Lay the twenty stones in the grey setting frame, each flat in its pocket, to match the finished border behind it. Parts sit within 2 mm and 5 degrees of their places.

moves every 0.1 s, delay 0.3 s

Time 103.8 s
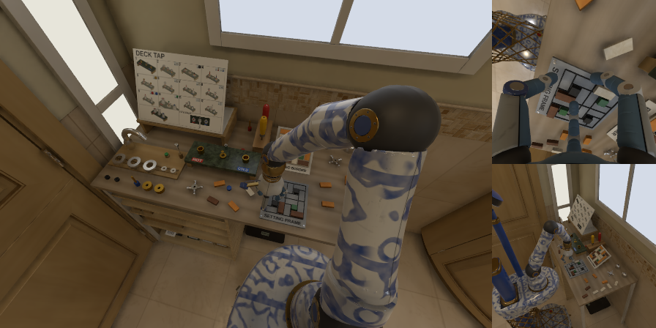C553 R517675337500600497539502592058t500463647i532518647m468518647e541548297

R458503496501516500500
R461506497501516500500
R471509497501514500500
R483510498501510500500
R492508499500506500500
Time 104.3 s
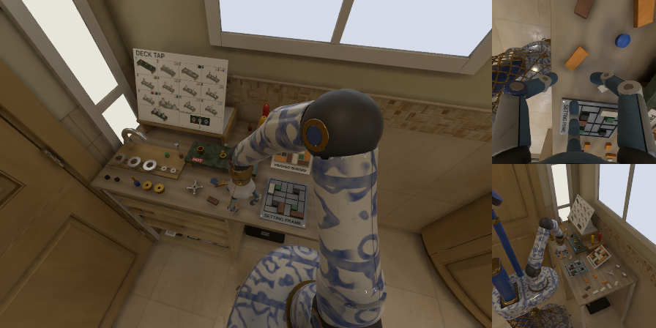C553 R495675335500600499562501579058t500463647i532518647m468518647e529550297

hold
hold
hold
R501504499501499500500
R500509499501498500500
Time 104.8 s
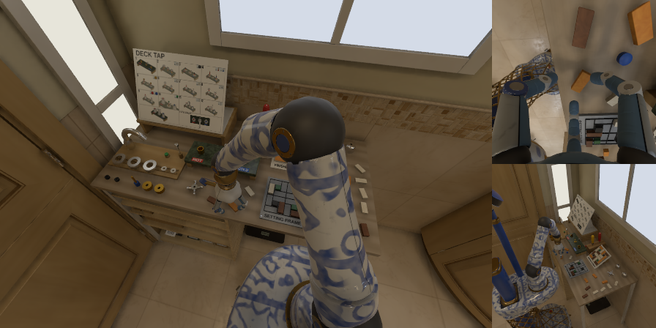C553 R486680334500600499574500567058t500463647i532518647m468518647e521553298

R500511499
R500510500
R500507500
R500505500
hold
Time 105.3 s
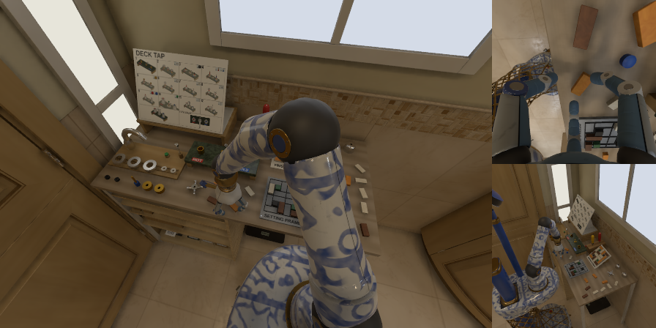C553 R486683334500600500573500569058t500463647i532518647m468518647e520555300

hold
hold
Rt500506500i495497500m505497500
Rt500511500i490494500m510494500
Rt500512500i490494500m510494500
Rt500501499i499499499m501499499
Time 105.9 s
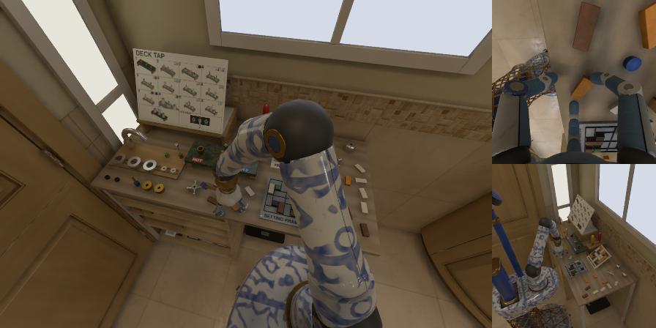C553 R486685334500600500573500569058t500463647i532518647m468518647e519556301

R500501500500500501500t500500499i496498498m504498498
Rt500505498i490495497m510495497
hold
Rt500506499
R500501499
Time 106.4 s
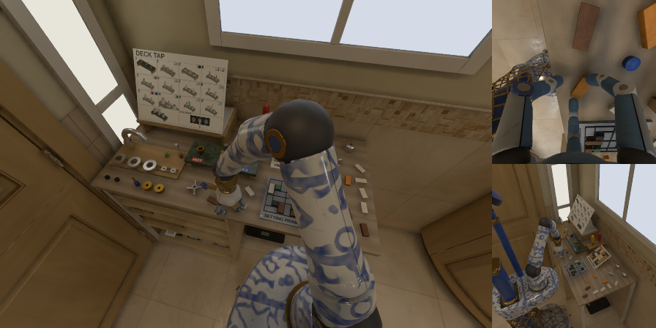C553 R486685334500600500573500569043t500472646i527515646m474514646e519556301

Ri490497497
R500498499
R500495499
R500491500
R500490500m510498497
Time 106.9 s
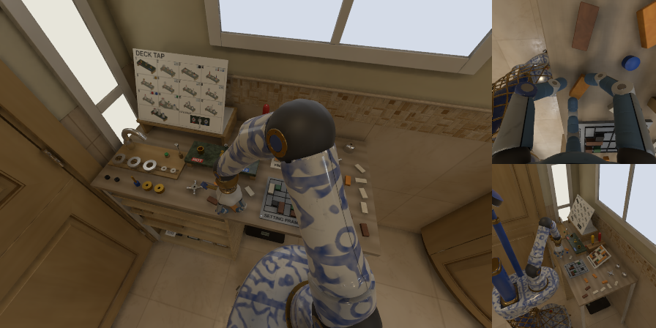C553 R486685334499600500573500569036t500479645i526512647m474512647e520556301

R500493500
hold
hold
hold
hold
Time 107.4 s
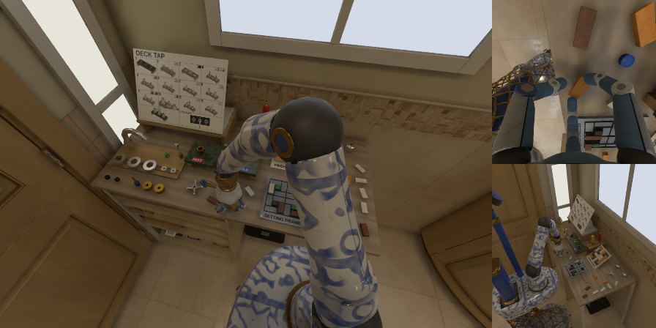C553 R486681334499600500573500569036t500479645i526511647m474511647e521554299

hold
R500495500
R503491500500500499500
R513488499500497499500
R526488497500492500500e521489494
R538491496500486500500e529488494
R546495495500482500500
R550498495500481499500
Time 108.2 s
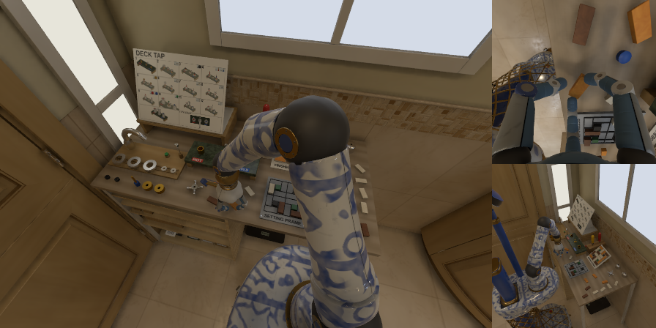C553 R489678334500600500572500570036t500479645i526511647m474511647e523552297

R550500495500481499500
R544502495500481499500
R538504496500481499500
R527506497499484500500
R517506498499489500500
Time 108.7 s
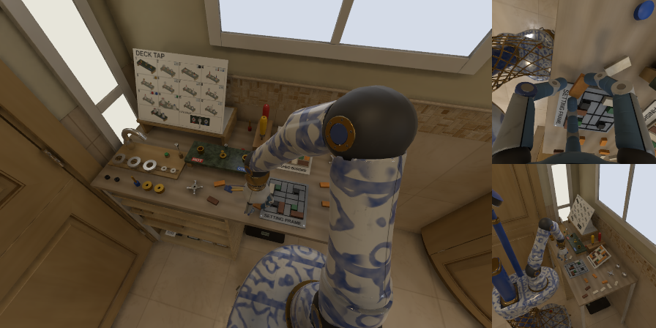C553 R512676331500600501547499588036t500479645i526511647m474511647e538546293

R507504499500494499500
hold
hold
hold
hold
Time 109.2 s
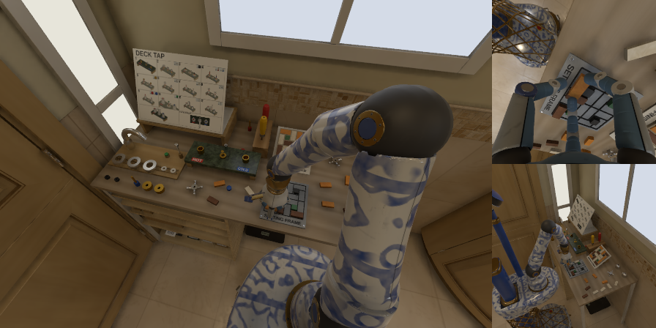C553 R525678330501600501524499597036t500479645i526511647m474511647e545546294

hold
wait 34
R500504502498501500500
R500507503496501500500
R500508503
R500507501
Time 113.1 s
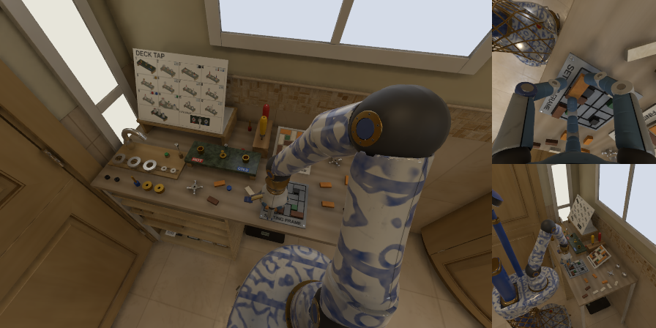C553 R525678330501600501524499597036t500479645i526511647m474511647e545546294

R500506499
R500505500
hold
hold
R500502499500500500500
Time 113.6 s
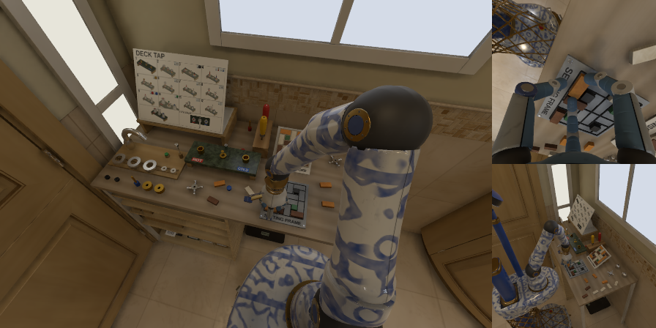C553 R525682331501600497524502597036t500479645i526511647m474511646e545549298

hold
hold
hold
hold
hold
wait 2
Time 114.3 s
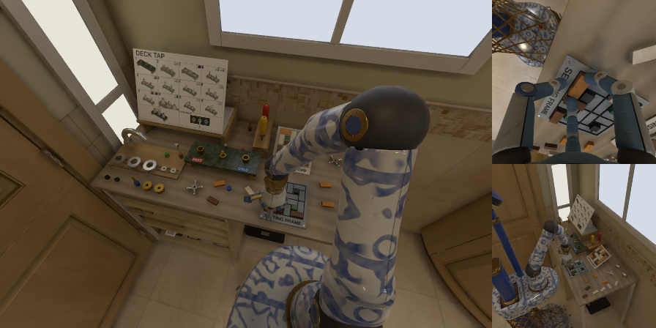C553 R525682331502600498524502597036t500479645i527511647m475510646e545549298

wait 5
Ri490498497m509499498
Rt500496501i494500498m505501499
R500501500t500490502i500504499m499504500
Rt500488502i503505500m496506501
Ri503506500m496507501
Ri503505500m495508501
Ri501502500m495508501
hold
Rm496506501
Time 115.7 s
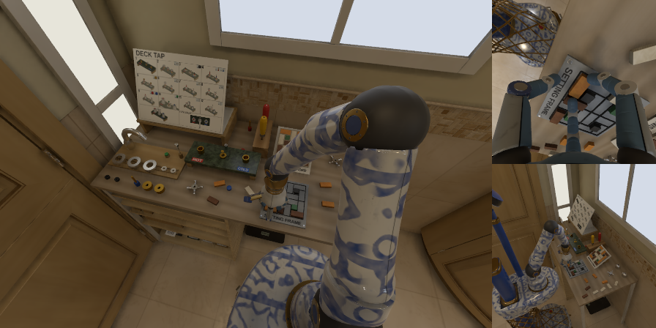C553 R524682331502600497525502597048t500467647i529516647m473513646e545549299

R501500500m496505502
R500498500
R498495500
R493493501500498500500m499501501
R482492504500493500500m502497500
